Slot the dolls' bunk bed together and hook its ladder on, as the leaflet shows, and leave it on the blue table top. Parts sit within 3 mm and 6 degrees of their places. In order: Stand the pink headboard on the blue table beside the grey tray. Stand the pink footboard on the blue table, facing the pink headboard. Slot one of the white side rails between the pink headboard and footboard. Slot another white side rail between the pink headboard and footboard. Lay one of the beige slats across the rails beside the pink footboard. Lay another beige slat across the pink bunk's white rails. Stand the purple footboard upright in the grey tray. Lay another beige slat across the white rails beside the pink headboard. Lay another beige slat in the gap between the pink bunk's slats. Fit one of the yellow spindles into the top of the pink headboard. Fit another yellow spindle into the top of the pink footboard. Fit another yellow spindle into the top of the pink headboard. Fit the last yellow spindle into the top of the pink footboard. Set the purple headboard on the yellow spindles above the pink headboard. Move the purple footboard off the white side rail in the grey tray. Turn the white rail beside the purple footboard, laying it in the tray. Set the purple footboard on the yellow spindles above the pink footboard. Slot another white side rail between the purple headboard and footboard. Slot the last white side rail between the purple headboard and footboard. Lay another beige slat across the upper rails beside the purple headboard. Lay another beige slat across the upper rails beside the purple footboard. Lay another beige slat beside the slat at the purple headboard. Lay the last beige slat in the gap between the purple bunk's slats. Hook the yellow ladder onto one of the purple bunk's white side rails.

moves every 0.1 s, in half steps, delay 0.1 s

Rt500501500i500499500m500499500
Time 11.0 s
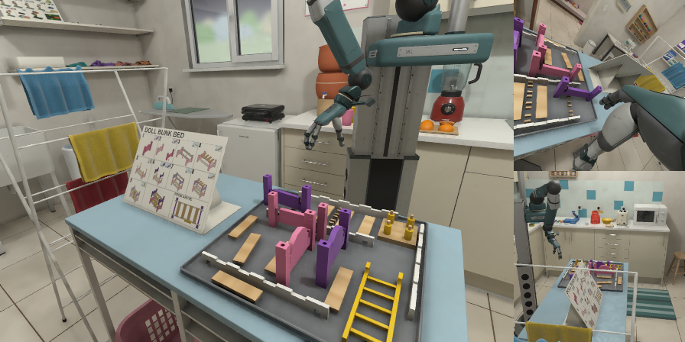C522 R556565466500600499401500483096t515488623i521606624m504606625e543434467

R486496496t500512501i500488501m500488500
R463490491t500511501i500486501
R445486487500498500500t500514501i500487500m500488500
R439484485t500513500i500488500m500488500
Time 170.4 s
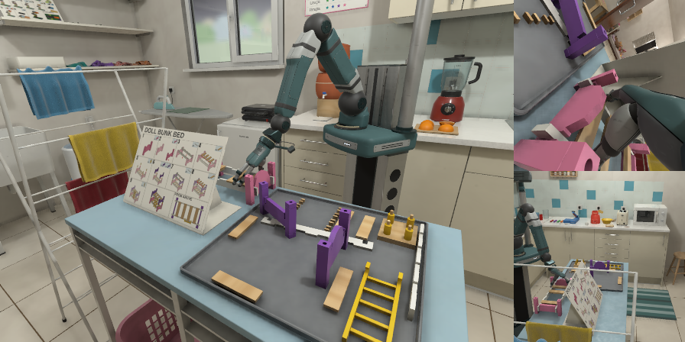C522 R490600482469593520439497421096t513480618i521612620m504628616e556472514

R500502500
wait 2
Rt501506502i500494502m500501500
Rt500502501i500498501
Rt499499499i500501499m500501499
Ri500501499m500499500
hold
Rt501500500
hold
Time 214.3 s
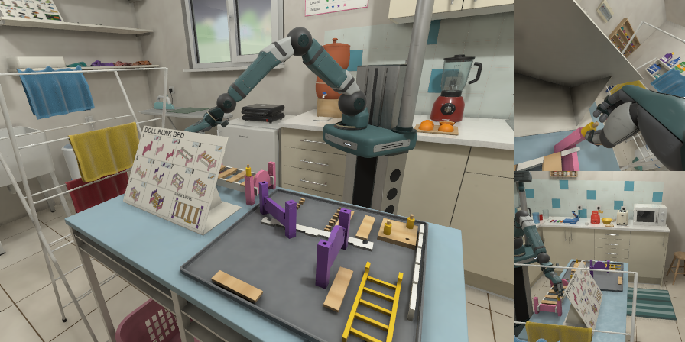C522 R434576500480598497404480479028t515525625i521568626m504568625e542481525

R522454485501496498500
R544466469502494496500
R565478456500490496500
R579486447501488494500
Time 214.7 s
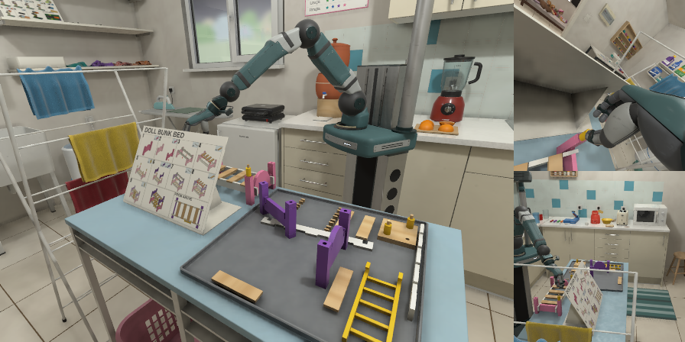C522 R440566495481598497405481476028t515525625i521568626m504568625e548475525

R585490443502486494500
R589492440502484494500
R589494438503484493500
R589494438501484492500
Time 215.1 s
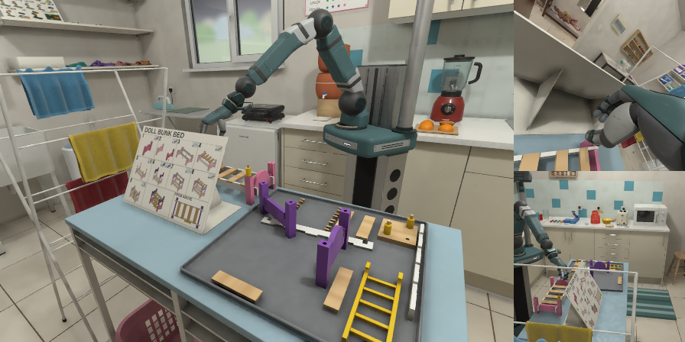C522 R459564483485599497407485465028t515525625i521568626m504568625e560467523

R589494438501484492500
R590496436502482494500
R590498436502480494500
R590502436503480493500
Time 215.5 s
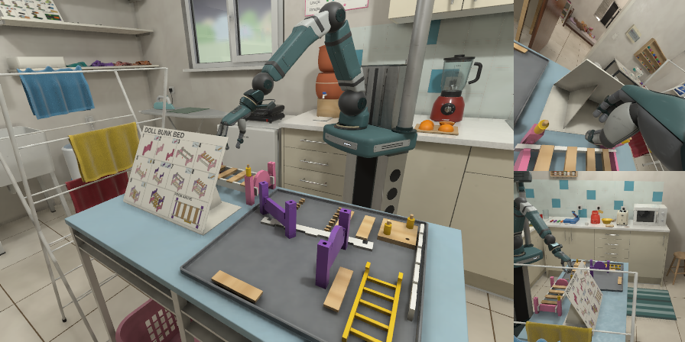C522 R479563471490599497412489453028t515525625i521568626m504568625e570463522

R590506436503480493500
R590506436502478494500
R591508434502478494500
R593512435503478493500
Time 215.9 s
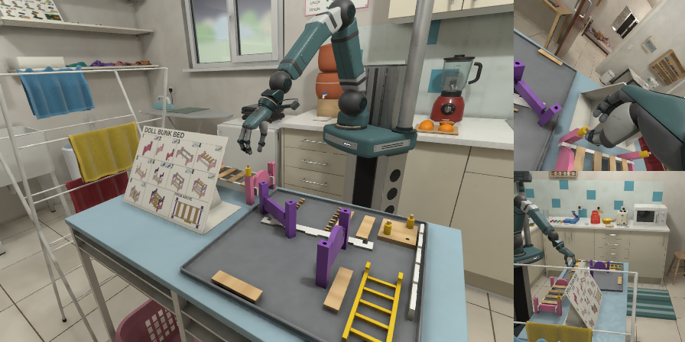C522 R498564458494600498421494440028t515525625i521568626m504568625e578460521

R593514435505476493500
R591516434504476495500
R591520434502476494500
R592522437502476494500
